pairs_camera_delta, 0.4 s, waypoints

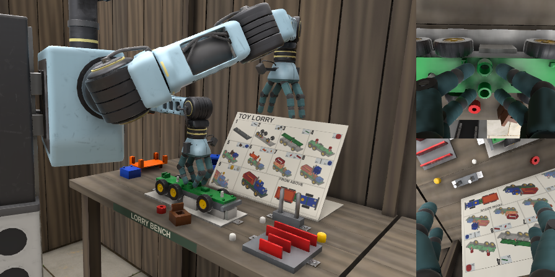R 204 -78 947, -4 98 18, -49 -18 85, 112, tips 19 -66 131, 19 66 131, -19 66 131, -19 -66 131. L -40 128 1022, -5 98 17, 74 15 -66, 24, tips 19 19 131, 19 -21 131, -19 -19 131, -19 19 131. Base. Camera 389, 4 -98 -18

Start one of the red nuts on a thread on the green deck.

L: position x=+40 y=-34 z=+31 rotation rx=+0.8 ry=-19.9 rz=-3.6 grip=+1 thumb thumb_x=+0 thumb_y=+1 thumb_z=+0 index index_x=+0 index_y=+0 index_z=+0 middle middle_x=+0 middle_y=+0 middle_z=+0 ring ring_x=+0 ring_y=+1 ring_z=+0 | base forward=+0 left=+0 turn_left=+0.0
